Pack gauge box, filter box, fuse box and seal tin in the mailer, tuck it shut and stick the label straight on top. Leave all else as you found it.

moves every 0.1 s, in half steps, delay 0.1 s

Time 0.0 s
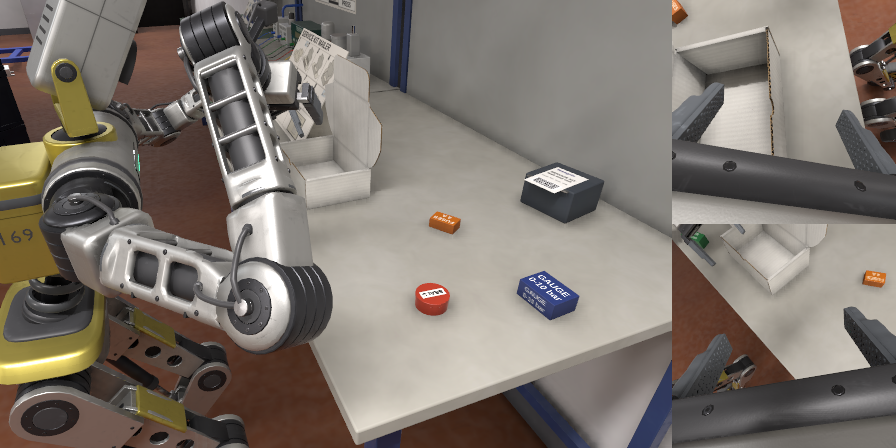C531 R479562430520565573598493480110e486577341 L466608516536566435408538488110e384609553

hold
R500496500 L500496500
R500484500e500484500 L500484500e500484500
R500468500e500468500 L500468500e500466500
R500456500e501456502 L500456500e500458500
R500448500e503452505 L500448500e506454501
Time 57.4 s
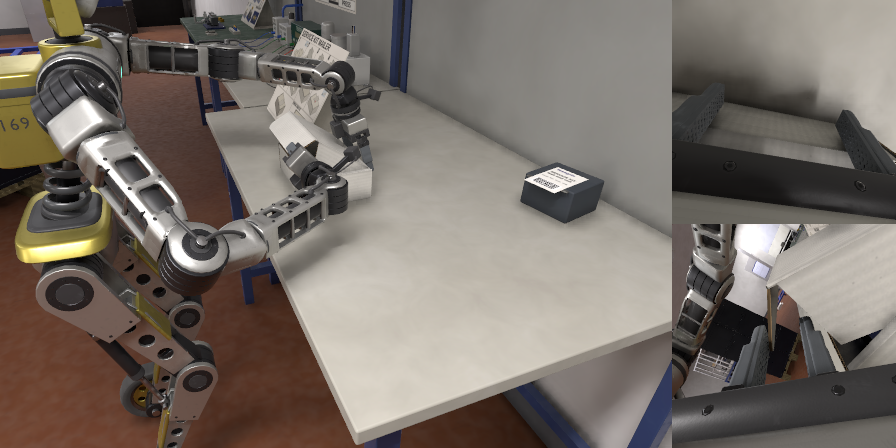C531 R478604497465500594562575523031e450600392 L515624529524597509535500406110e434568550

R499488498492500520500
R497484500490500527500
R497482500489500533500
R499480498487500534500
R498478497487500534500
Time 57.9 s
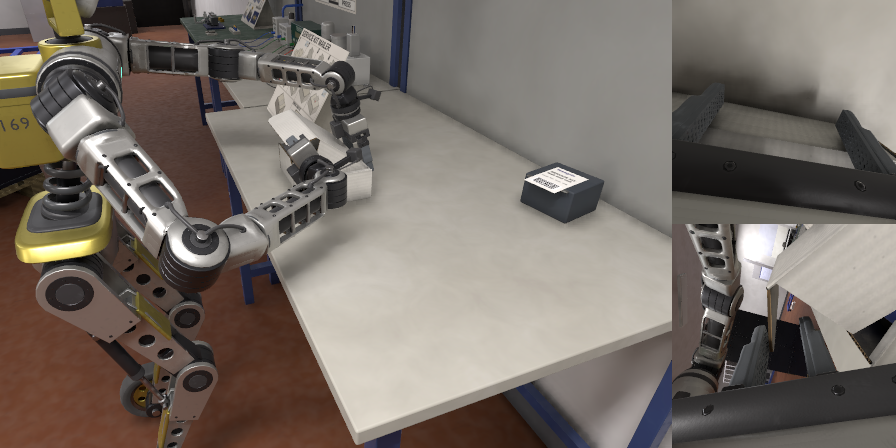C531 R478600497465500594543589516031e451598390 L515624529524597509535500406110e434568550

R502482486489500530500
R509484471492500523500
R518486456492500520500
R523482449492500516500
R521466471486500512500
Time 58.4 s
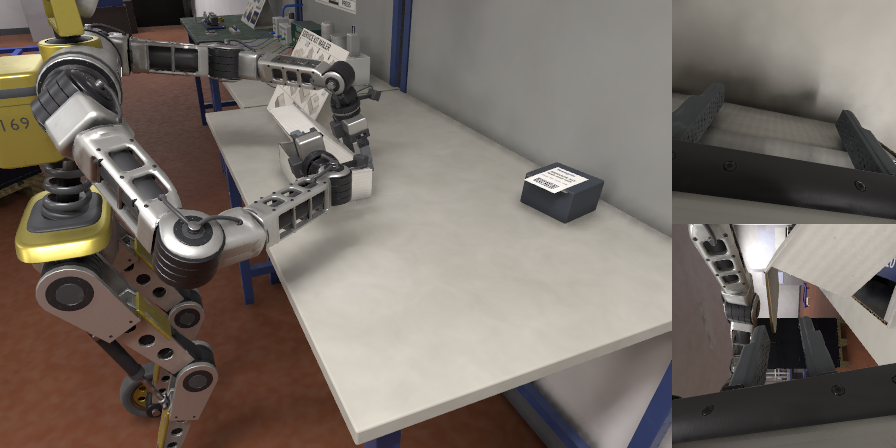C531 R480595489465501594520598507030e451592386 L515624529524597509535500406110e434568550

R517448496478500511500
R514436510471502511500
R514430512466502511500
R510438515471502511500
R505456521479502508500
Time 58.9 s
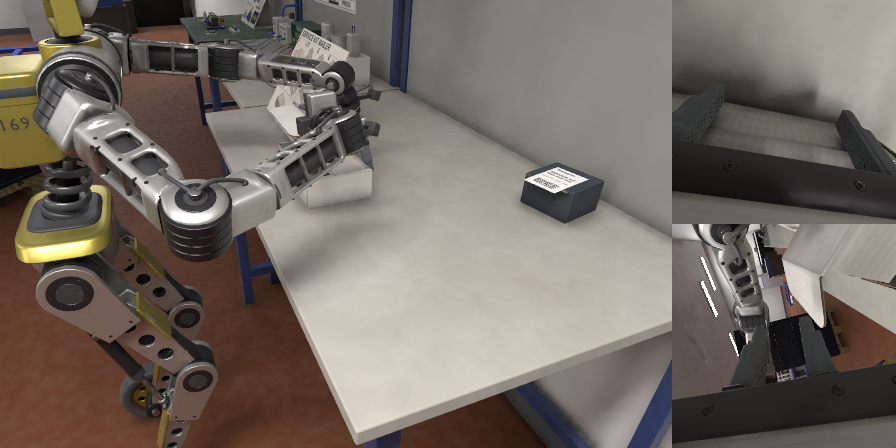C531 R485579489465520591510598482030e456580384 L515624529524597509535500406110e434568550

R492486540488502504500
R480512561
R474524567500500497500
R474526560503500493500
R478528535507500483500
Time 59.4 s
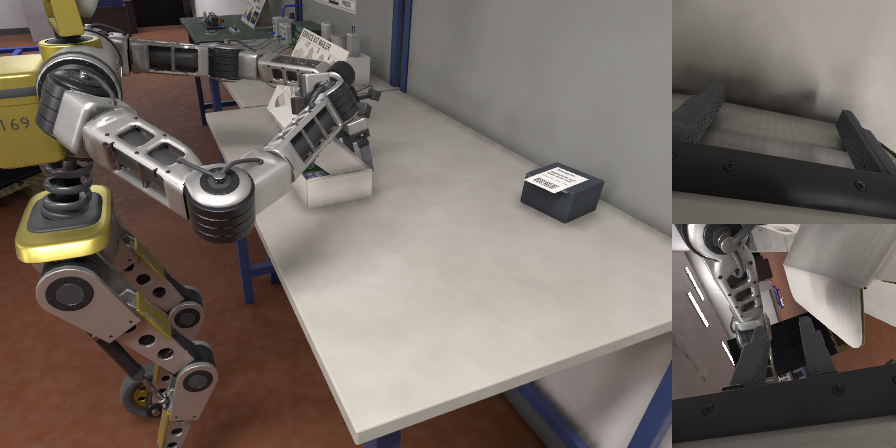C531 R481579503465526590508596475030e462578392 L515624529524597509535500406110e434568550

R485530510512500472500
R490530497513500466500
R489530495512500465500
R489530495513500466500e481512479
R489530495513500466500
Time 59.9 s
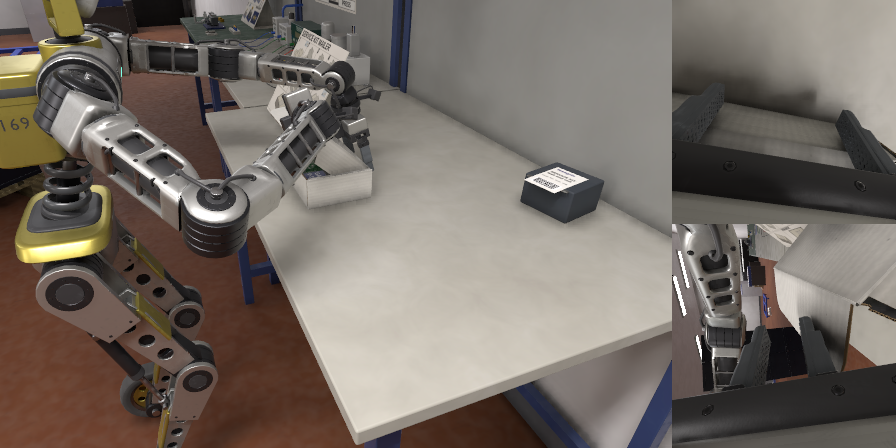C531 R477587505472525593535592485030e460583391 L515624529524597509535500406110e434568550

R489530495513500466500
R492528496513500466500
R496524498512500465500
R499520498512500465500
R500518500513500466500
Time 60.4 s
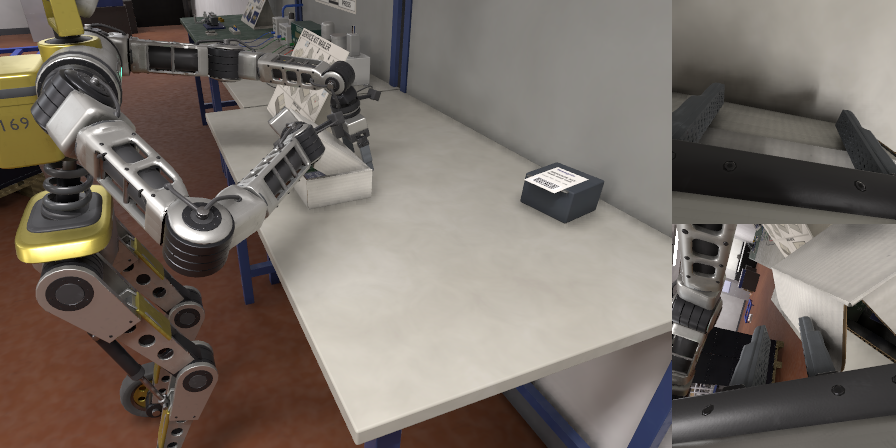C531 R474594504480521596564577497030e454588387 L515624529524597509535500406110e434568550

R501518502513500466500
R501520502513500466500
R501520502513500466500
R503520500513500466500
R506520501512500465500
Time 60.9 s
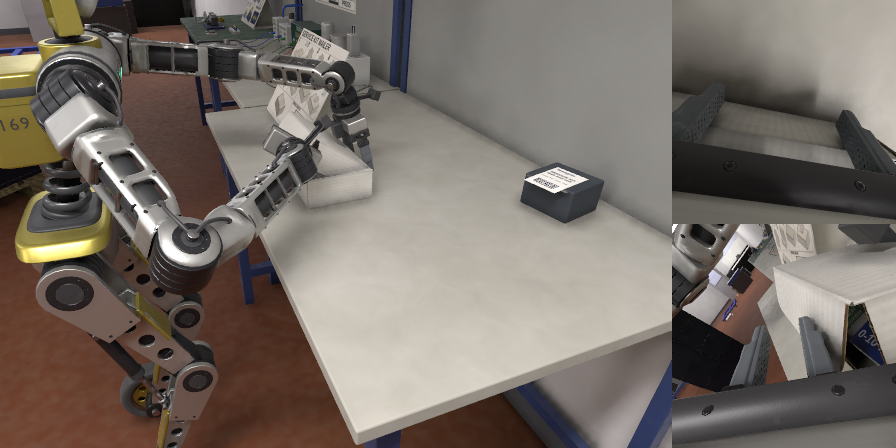C531 R474599504486514598585552505030e449595386 L515624529524597509536500407110e434568550

R507520503512500465500
R507520503513502466500
R507520503513502466500
R507524503511500467500
R503532500511500467500
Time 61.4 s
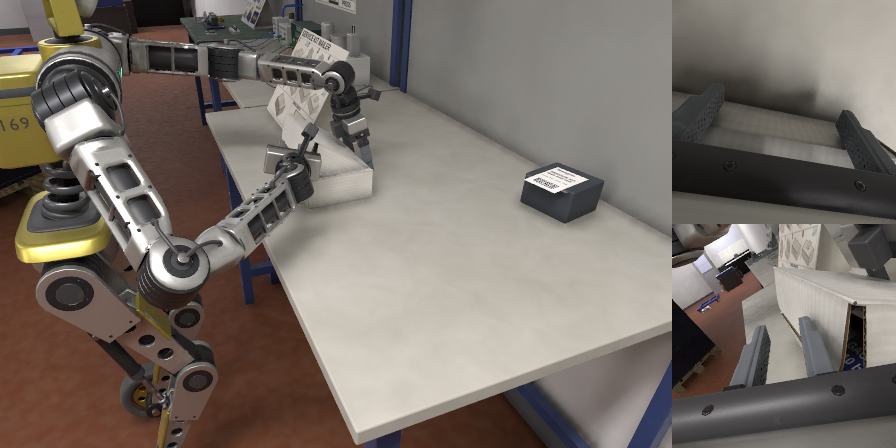C531 R475604504489506599598520510030e443604389 L515624529524597509536500407110e434568550

R499538498512500469500
R497538500510500476500
R497532500505502487500
R500520500503502493500
hold
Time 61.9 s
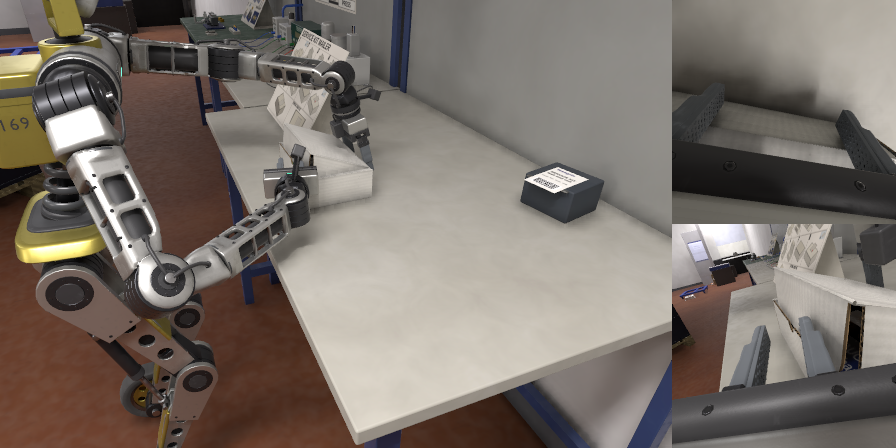C531 R474612504490499599599497510030e435613393 L515624529524597509536500407110e434568550

hold
R503500500
R500500500 L500498500
R490500493498500504500 L503480500502500496500
R482502481 L507458500504500492500
R486500453 L508436501505500487500
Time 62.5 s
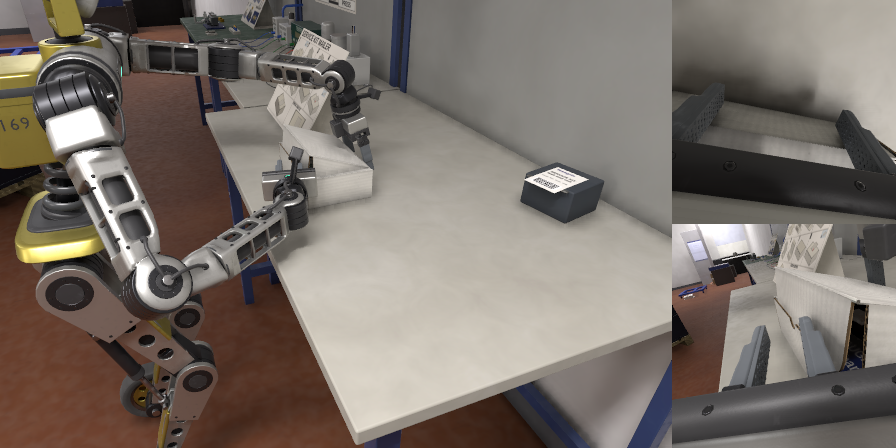C531 R473613503490500599599497510030e433613392 L515622529525596509536500407110e434567551

R497498426 L502428499506500484500
R504498412501500504500 L475438493506500484500
R511498411502502506500 L446454487507500483500
R530492435505508514500 L422460479507500483500
R552486459510516525500 L410460473507500483500
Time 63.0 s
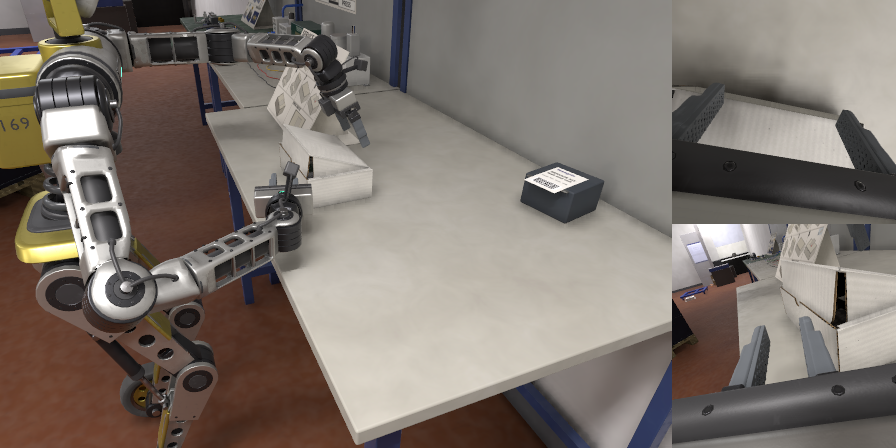C531 R472613483491499600600500509030e425607379 L510606527539591515536500407110e431560562

R570482475514524534500 L410466473507500483500
R581482482515528538500 L415474477506500484500
R586482483514530541500 L433500481503498490500
R591482482516530543500 L456530487502498496500
R593484483516530543500 L473548490
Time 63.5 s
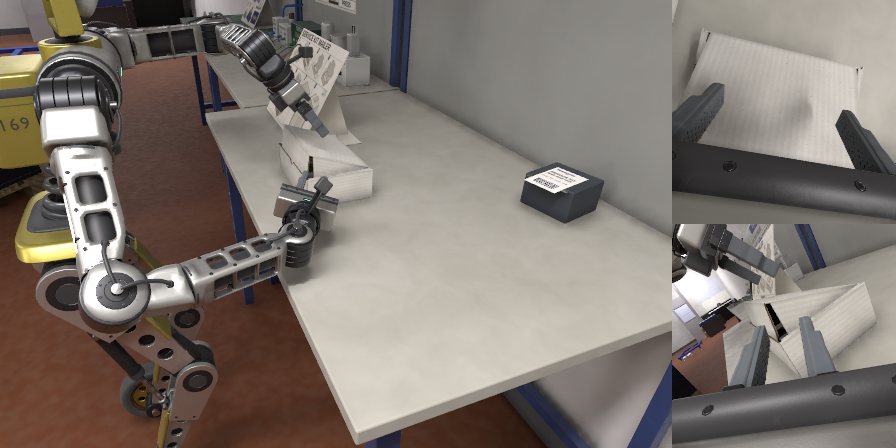C531 R491609476515489598594531489030e425608380 L487598521553582520536500407110e425557574

R593488483517530542500 L481550494
R594490485517528542500 L487548495
R594492485517528542500 L490550497
R596496483518528543500 L495542496
R595500482520528542500 L497532500
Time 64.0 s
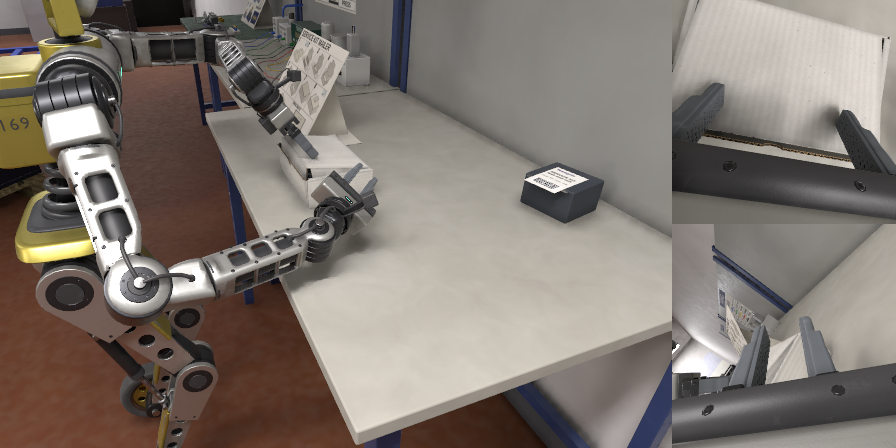C531 R518605471546487588568569474030e432608384 L482611519554582521536500407110e425564574

R591502480522528541500 L499520498
R588504479522526541500
R587506478520526542500
R588508475520528542500
R586510476522526541500
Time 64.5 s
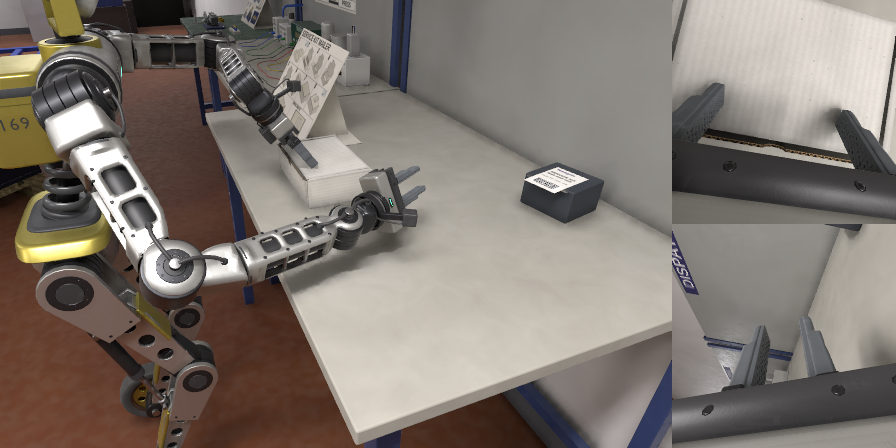C531 R543606466571495571528594479030e443604389 L482615519553582521536500407110e425566573

R581512477521524539500
R564510479518520532500
R543506484511516522500
R521504492505508511500
R507502495
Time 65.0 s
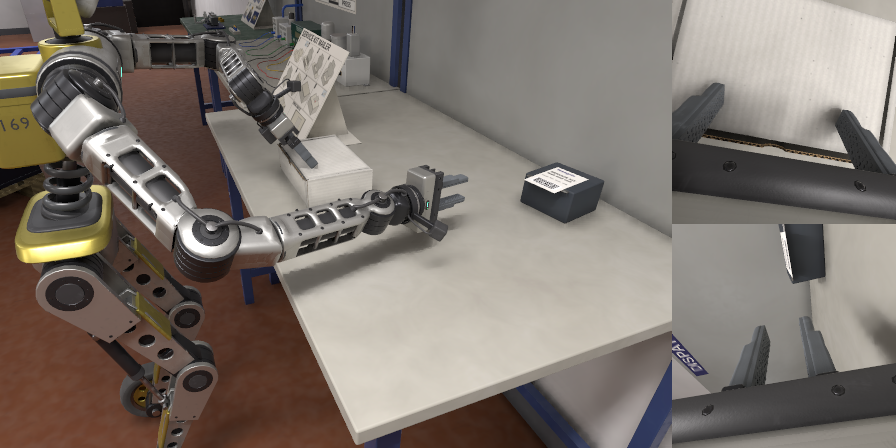C531 R562608461583509555494600494030e455595394 L482615519553582521536500407110e425566573

R500502500
hold
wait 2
L500484500
L501464502500502500500
L507444510500508500500
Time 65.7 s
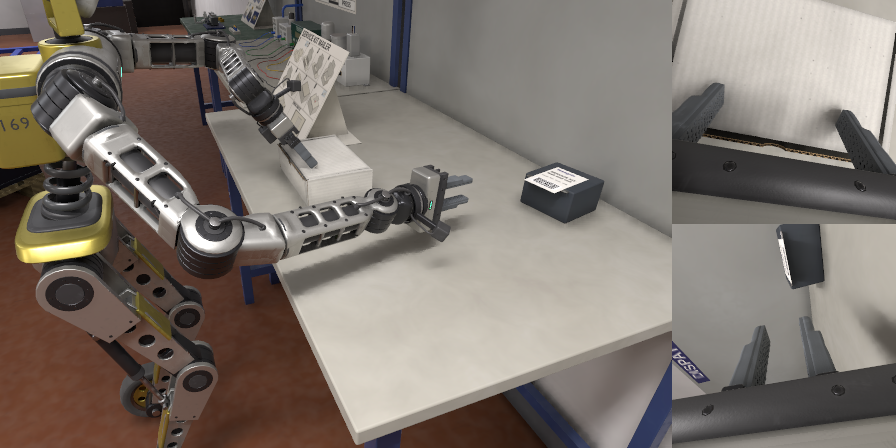C531 R563608460584509554492600495030e456595394 L482614518553582521536500407110e425565573

L514436520500514500500
L524436534500528500500
L535442549500540500500
L538442557500546500500
L539440555500550500500
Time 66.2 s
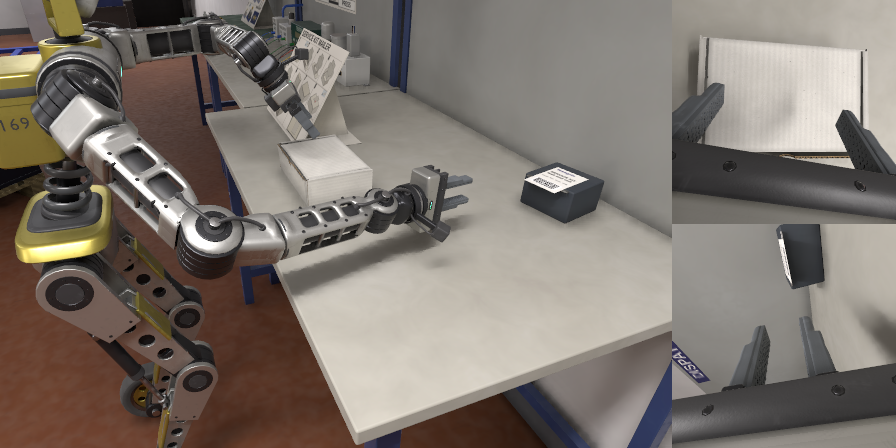C531 R563608460584509554493600495030e456595394 L487598526556582509516500401110e419558582

L539440555500552500500
L539440558499550498500
L536442558499550498500
L536442558502550499500
L537442555502548499500
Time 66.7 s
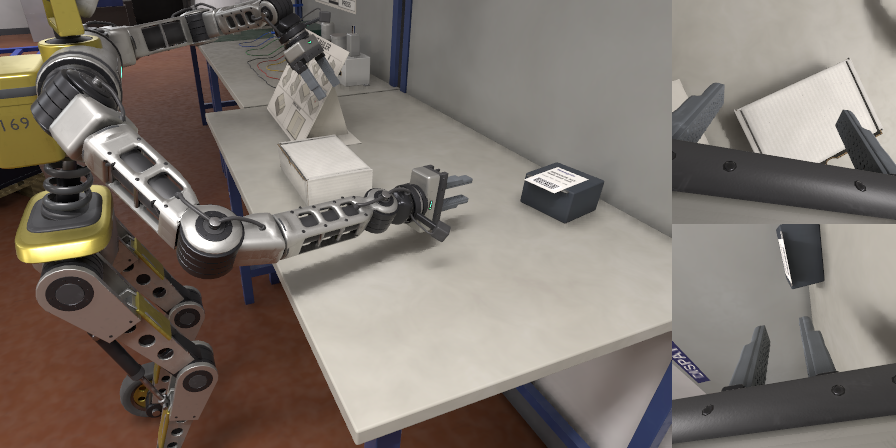C531 R563608460584509554493600495030e456595394 L498581542554582481468499405110e410554591

L532446548500544500500
L522460538500534500500
L515476524502522499500
L508490511502510499500
L502496503
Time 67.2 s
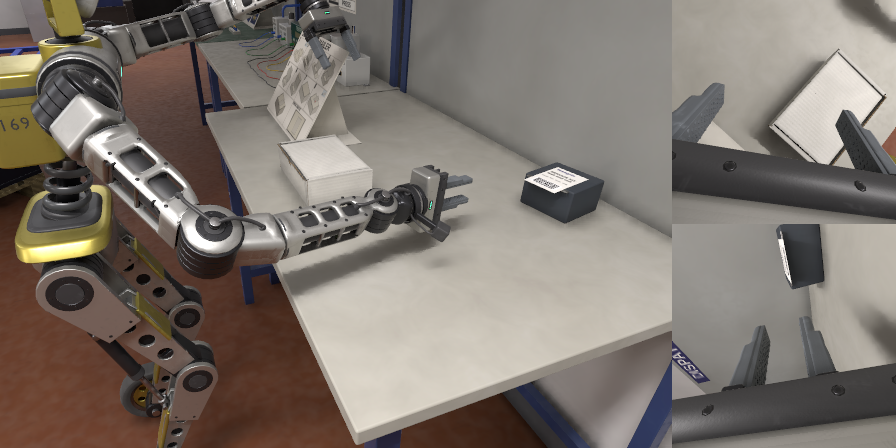C531 R563608460584509554493600495030e456595394 L505569554544582463437499422110e414550587

hold
hold
hold
B509500500
B523500500
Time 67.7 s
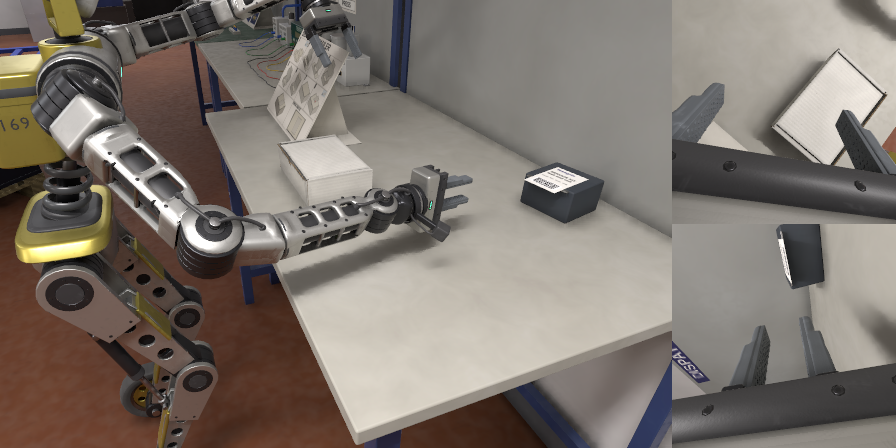C531 R563608460584509554493600495030e456595394 L505568554544582463436500423110e415550586

B538500501
B549500501
B553500501
B551500500
B542500500
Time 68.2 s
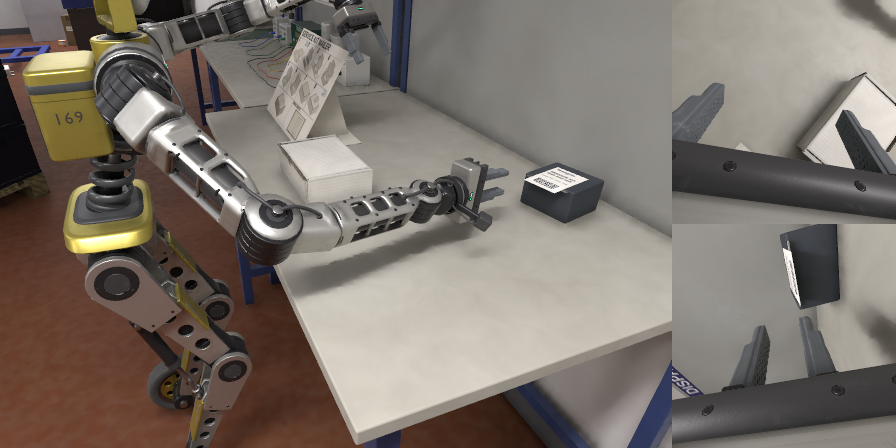C531 R586608469583509554492600495030e475595402 L527569563544582464437500423110e434550594

B529500500
B513500501
hold
hold
hold
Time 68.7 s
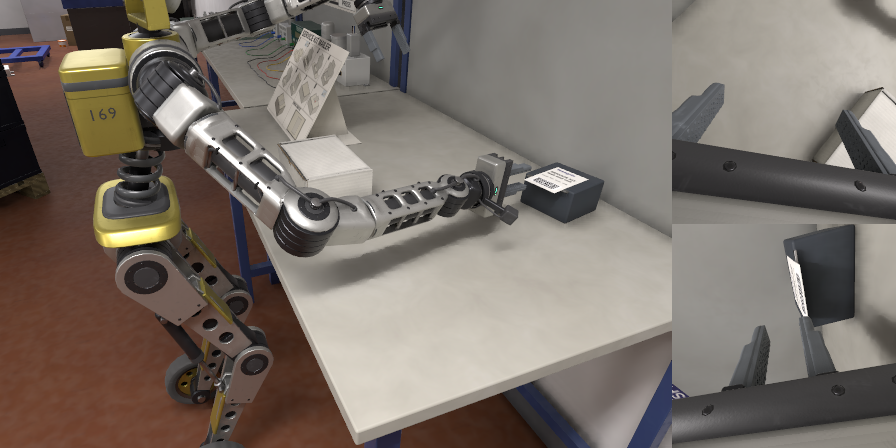C531 R596608473583509555493600495030e489595407 L537568567544582464437500423110e447550599

hold
L501502502
R500500500
hold
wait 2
R515512504
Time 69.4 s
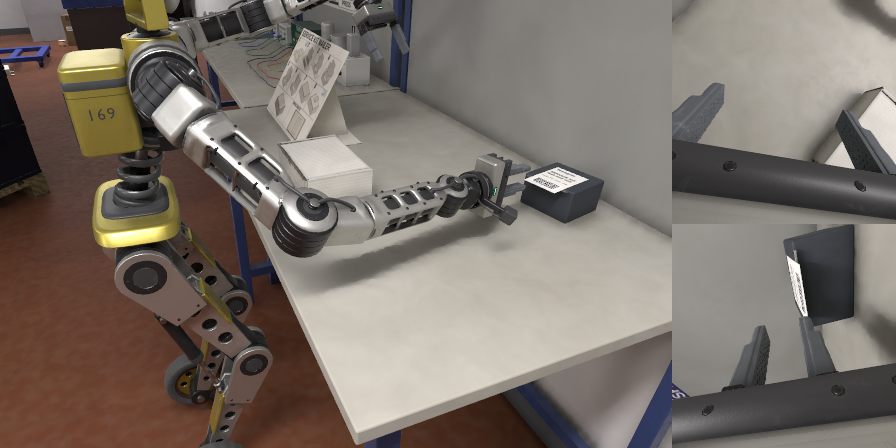C531 R596608473583509554493600495030e488595407 L537569567544582464437500423110e446550599

R530524508500502500500
R540530511
R544526513502502499500
R540518518
R533508518
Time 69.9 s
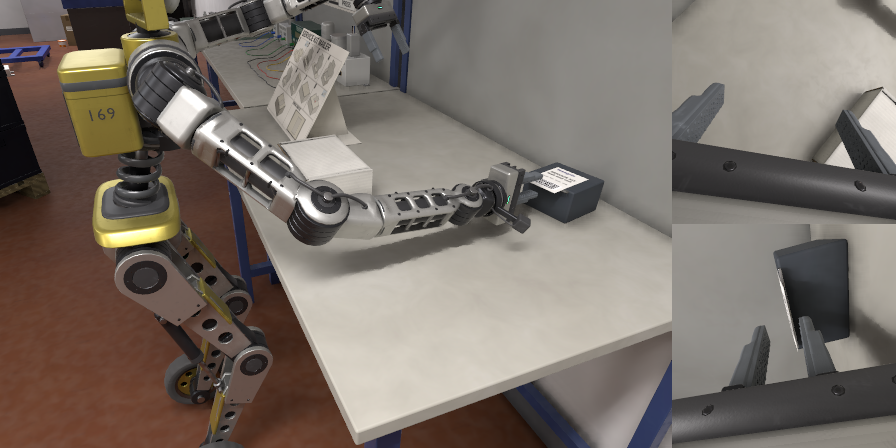C531 R605615476584508554493600496030e493597418 L537569567544582464437500423110e446550599

R527504518
R522504514
R513500508
hold
hold
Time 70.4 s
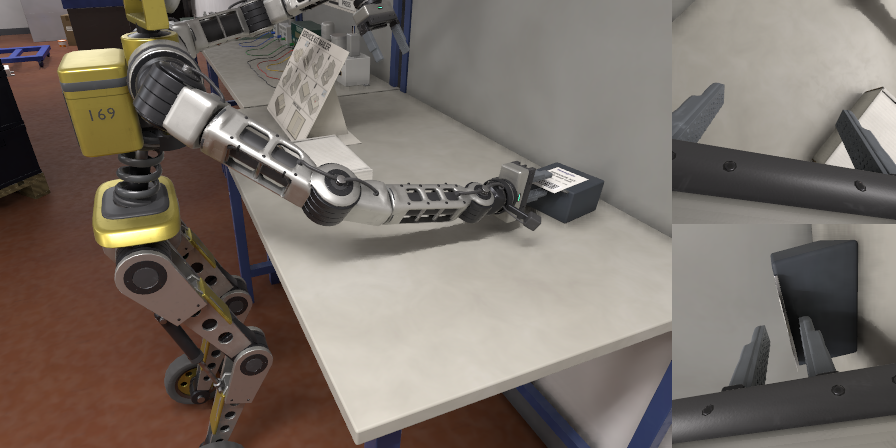C531 R611615480584508554493600496030e498595429 L537569567544582464437500423110e446550599

hold
R500502500
R500502500500500500470
hold
hold
hold
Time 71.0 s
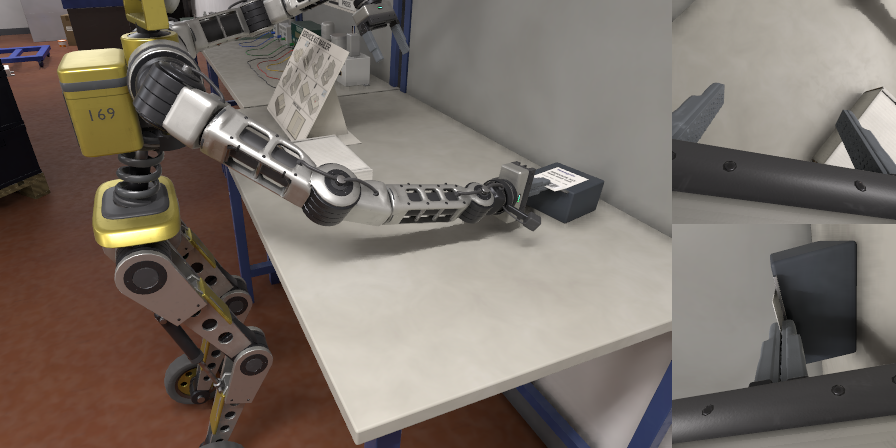C531 R611616480584508553493600496000e498595429 L537569567544582464437500423110e446550599

R498490497
R491476494
R483464490
R482456488
R478448486
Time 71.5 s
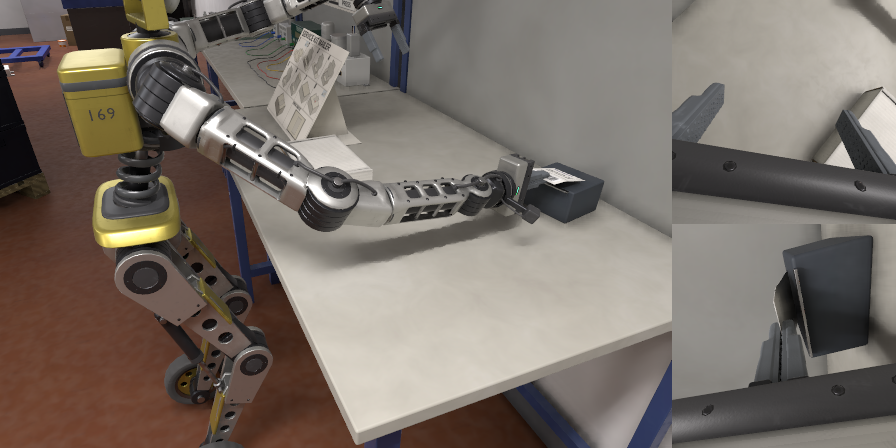C531 R608610478584508553493600495000e497594423 L537569567544582464437500423110e446550599

R471440484
R470436482
R478432486
R487438492
R496444498
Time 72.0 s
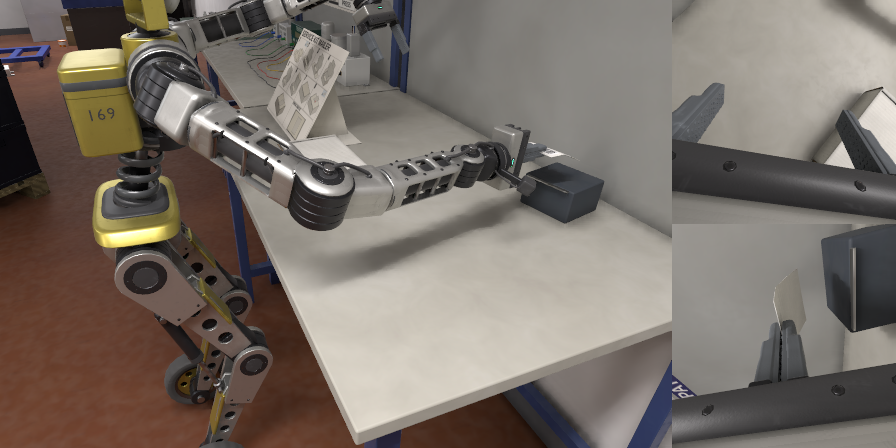C531 R602592474584508553493600496000e495583407 L537569567544582464437500423110e446550599

R500460500498500501500
hold
hold
R500500500
hold
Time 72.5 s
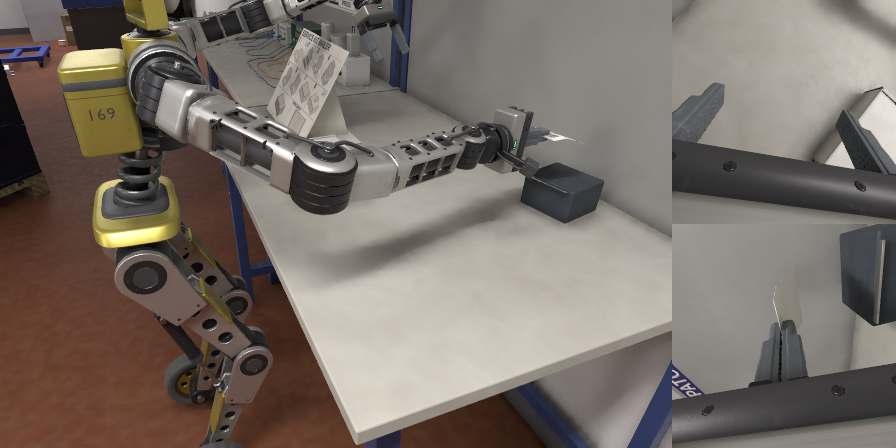C531 R601586474584509553492600495000e496575404 L537569567544582464437500423110e446550599

B496500500
B486500500
B472500500
R496496498 B459500500
B449500500
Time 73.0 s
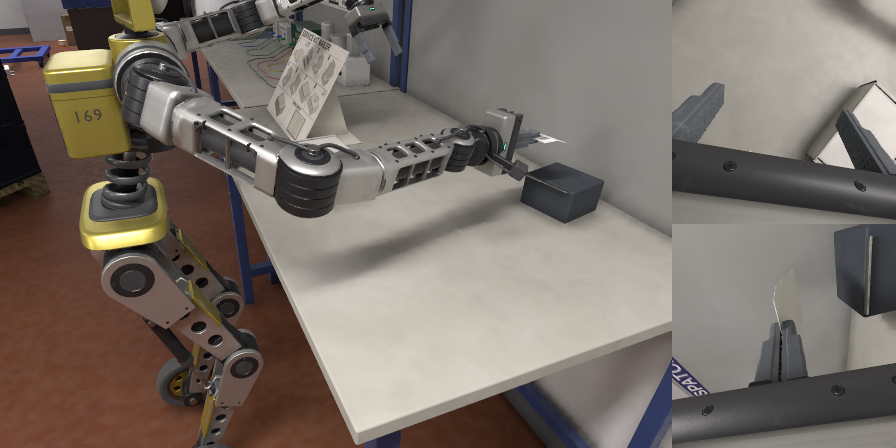C531 R594586471584509553492600495000e490575402 L529569564544582464437500423110e441550597

B443500501
B442500501
B446500500
B454500500
B465500500
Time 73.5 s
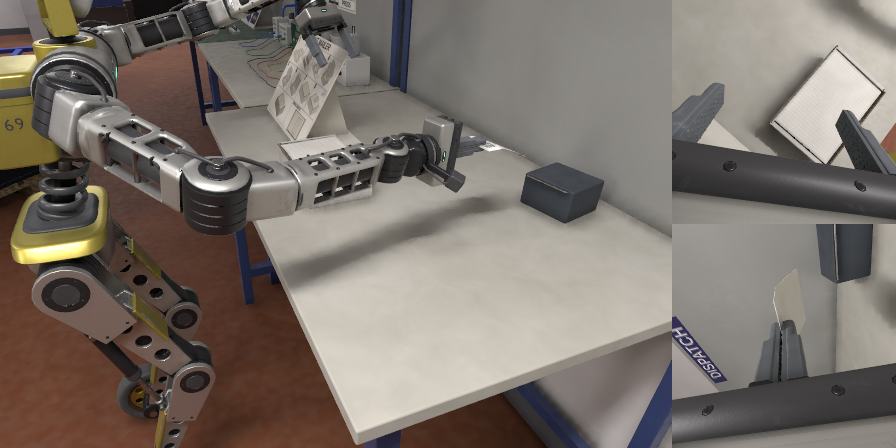C531 R565585460584509553493600495000e462575391 L500568553545582464437500422110e412550586

B478500500
hold
hold
hold
hold
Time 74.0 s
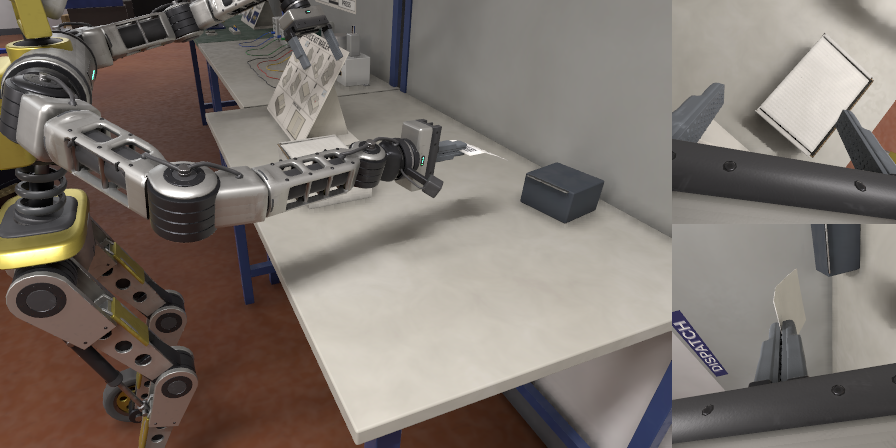C531 R558586457584509553492600495000e452575387 L493569551544582464437500422110e402550582

hold
hold
hold
hold
R483502510498502501500 L500520497500500500460
R462504522495502503500 L501544494500500500460
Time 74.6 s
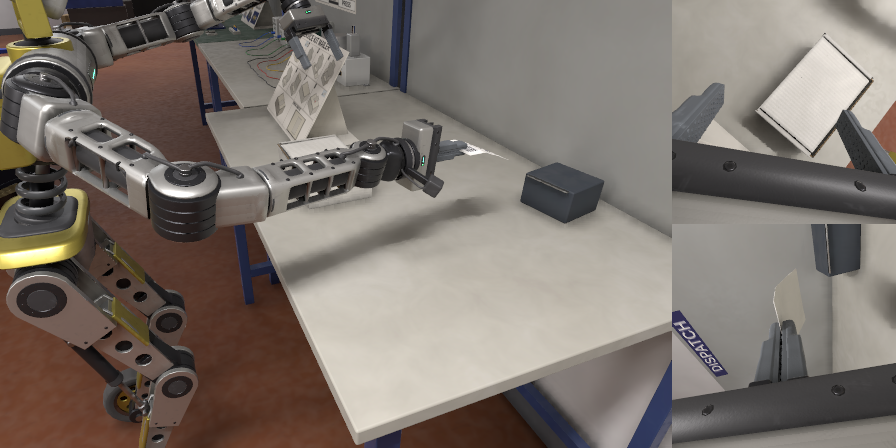C531 R558586457584509553492600495000e452575387 L493569550544582464437500422110e403550582

R438506537493504507500 L500574493500500500460
R417506549491506509500 L500592490500500500460
R407510559490506507500 L501580492500500500460
R409512562492506506500 L501554494500500500460
R413512567492506503500 L498526497500500500470
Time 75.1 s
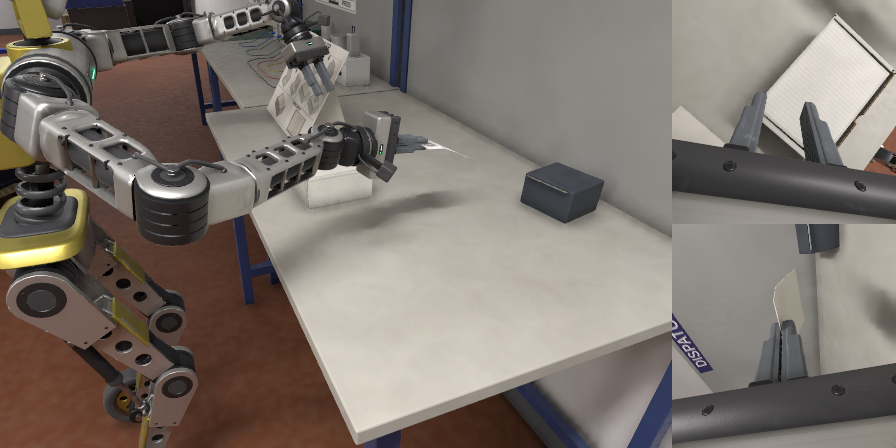C531 R539587468586517549486598488000e450574383 L494587548544582464437500422030e401559584

R415512570494506499500 L498508501
R418514575498506497500e520528545
R421516578499506496500e523530557 L500500500
R422520577500506497500
R421524575503506500500
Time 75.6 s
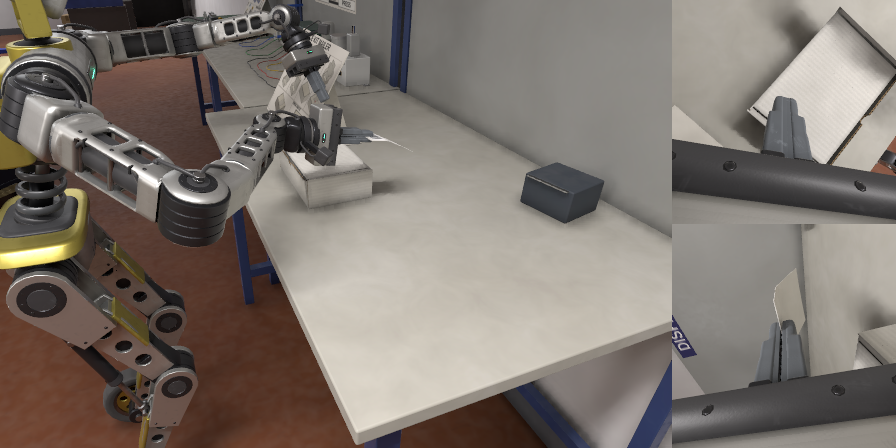C531 R515591488588519543486598485000e454580393 L493591548544582464437500422000e400561585

R420524574504508502500
R420526574505508504500
R422528573505508504500e500540593
R425526568503508505500
R442520553503506505500
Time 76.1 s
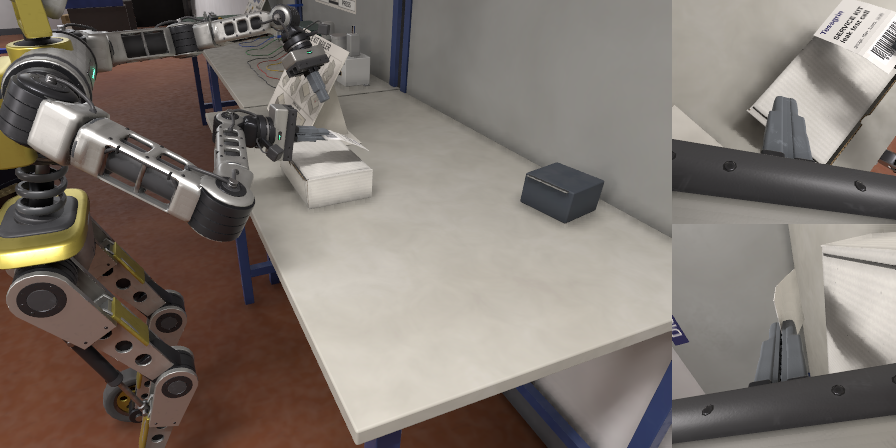C531 R493598508591519537483598490000e456593417 L493591548544582464437500422000e400561585

R461514535
R480508517501500502500
R493502505501500502500
hold
hold
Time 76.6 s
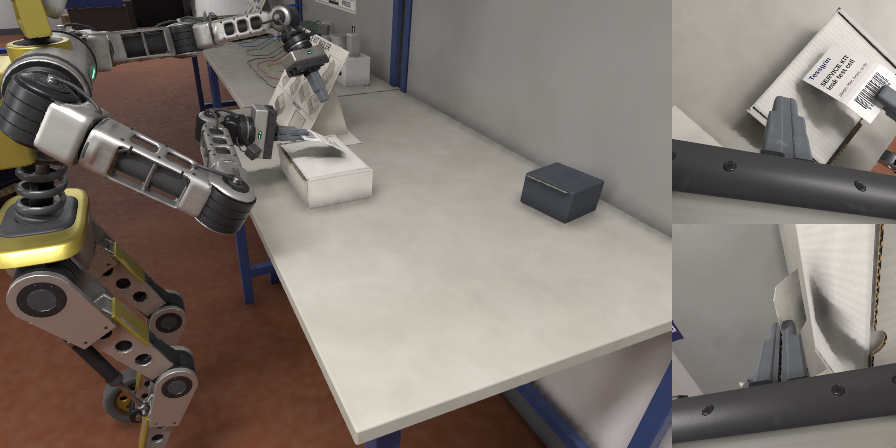C531 R483601516591521535481598493000e453598429 L493591548544582464437500423000e400561585

hold
hold
R503514500500500503500
R503528500497500507500 L500502497
R502536499494500512500 L507508485
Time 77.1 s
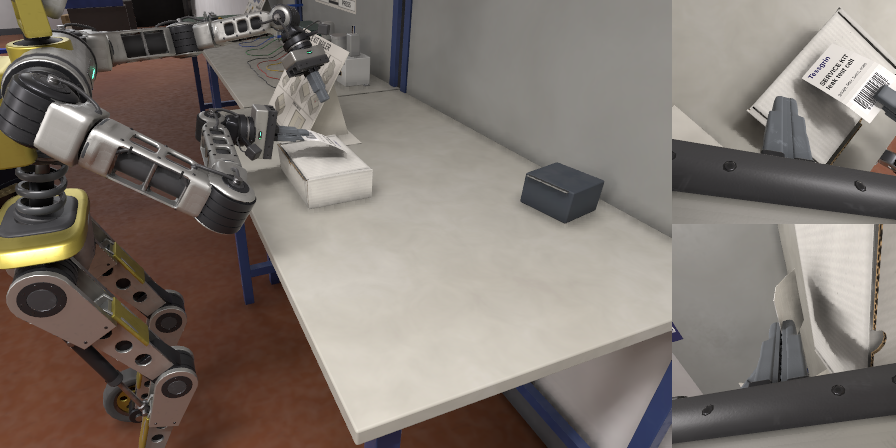C531 R484602517591522535480598492000e453598428 L493591548544582464437500423000e400561585

R502538499493500517500 L512518469
R503530500492500520500 L520532449
R501518502492500520500 L525542431
R501514502493500522500 L527546424
R503514500493500522500 L525546428
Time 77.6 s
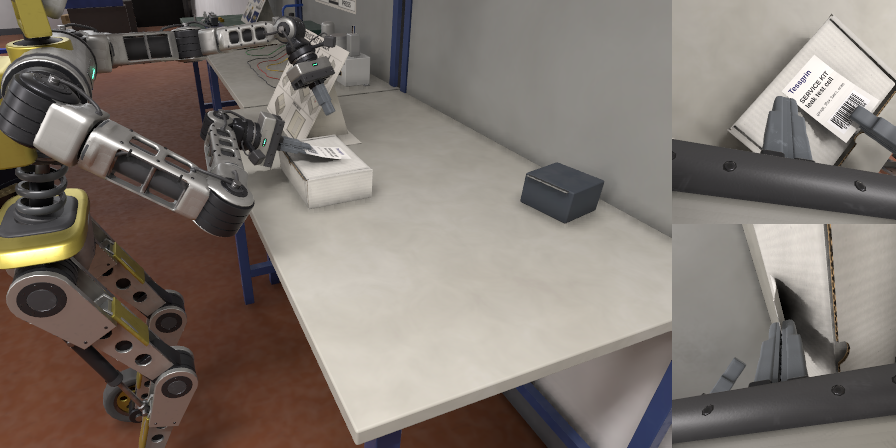C531 R484611517586538533465592486000e452599429 L498597537544582464437500423000e406563579

R502512499494500519500 L521548443
R502508499493500515500 L516552460
R500504500496500508500 L509544474
L506534484
L503518493
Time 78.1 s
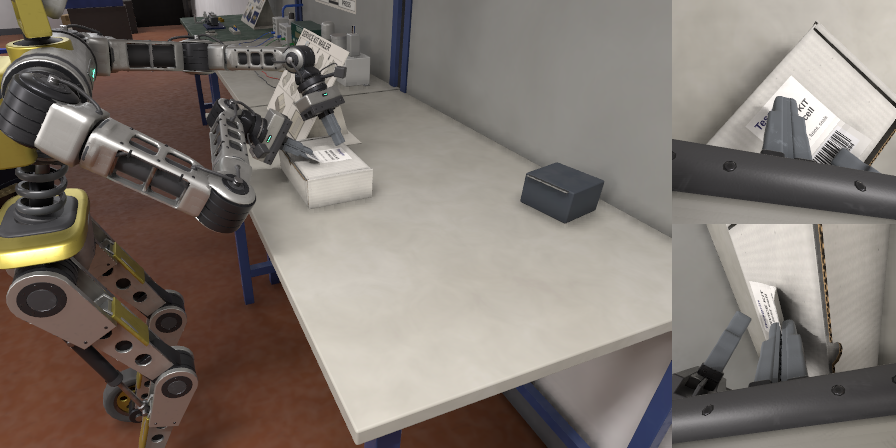C531 R484614517580553530451585481000e453598430 L503611523544582464437500423000e412569570

hold
hold
L500500500
hold
L500502500
L500506500
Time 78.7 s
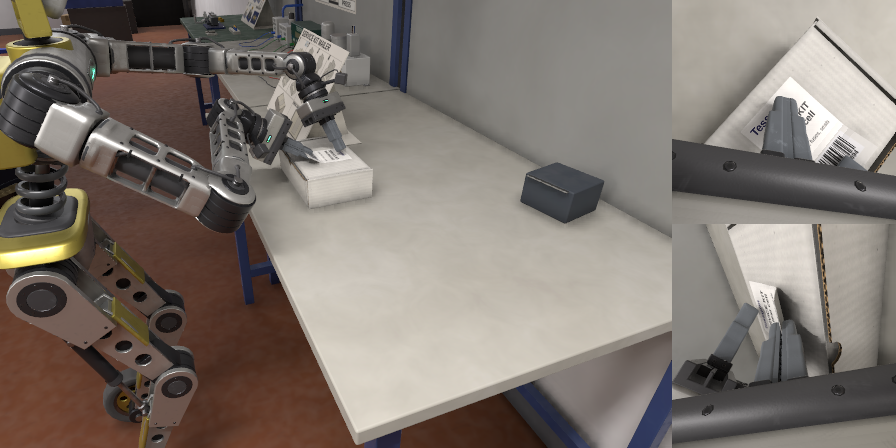C531 R484614517580553530451585481000e453598430 L503613522544582464437500422000e412570569

L500506500
L500504500
L500504500
L500506500
hold
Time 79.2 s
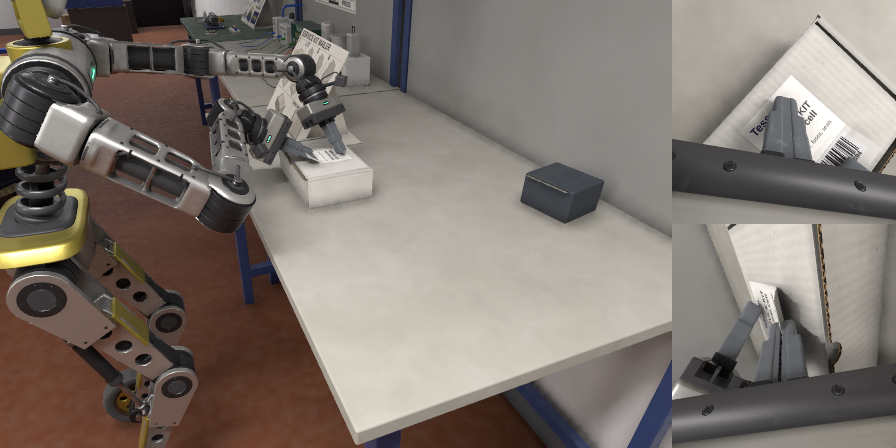C531 R484614517580553530451585481000e453598430 L503615522544582464437500422000e412571569

hold
hold
R500500500500500500514 L500504500
R500500500500500500508 L500506500
hold
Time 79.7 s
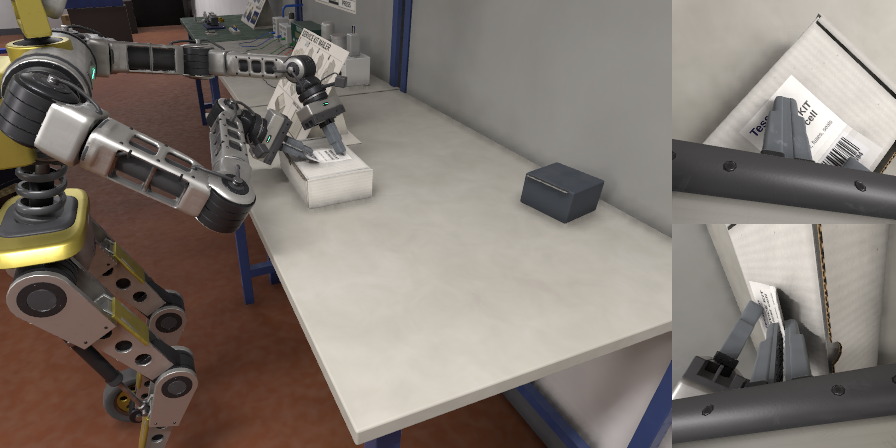C531 R484613517580552530451585481014e453598430 L503615522545582464437500422000e412571569

L500508500500500500500
R500500500 L500510500
R492492499e506492501
R481482494
R464474487
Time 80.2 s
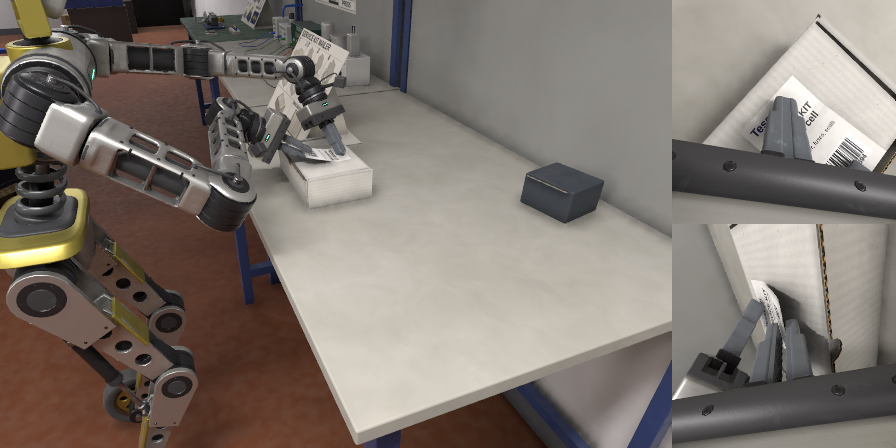C531 R483612516580552530451585481006e453598430 L503615522545581463437500423000e412571569

R452472480
R454492474 L501512504
R462516468
R472534464 L501512502
R479544466
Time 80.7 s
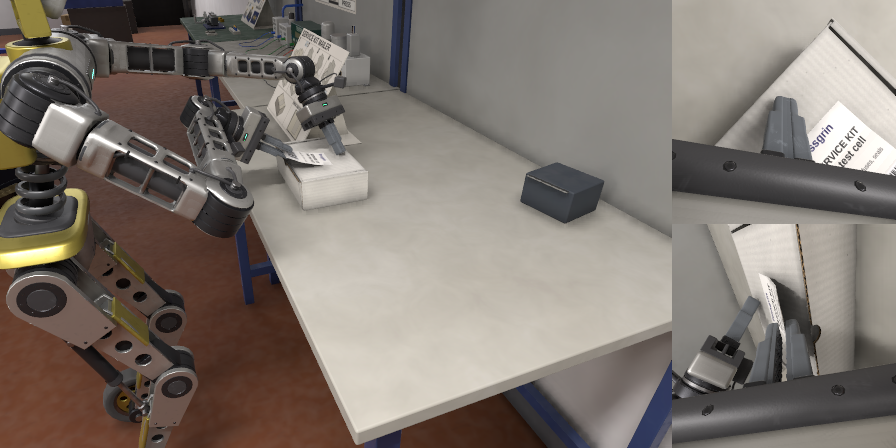C531 R472611509580552531451585481006e453599428 L503615522545581463437500423000e412572569

R494548477
R506548491 L501514502
R516534501
R525530504
R532530507
